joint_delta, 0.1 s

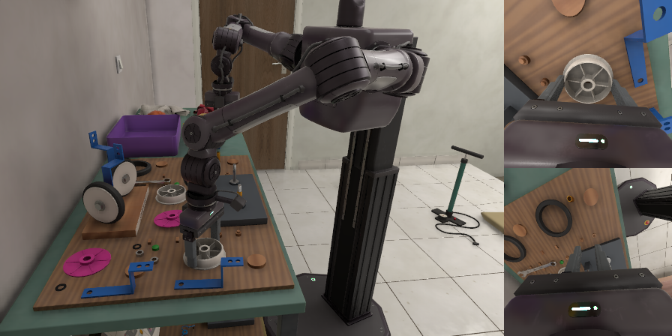R joints 128 69 -121 137 -84 12 99, 335 -261 184, 0 0 -100, -83 56 0, 26. L joints 98 24 -126 78 -59 14 94, 551 173 32, 0 0 -100, 78 62 0, 88. Torso joints 764. Base. Camera 745 812 531, -40 -82 -40, -90 43 2

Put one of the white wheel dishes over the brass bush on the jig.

L501500501501498500501494
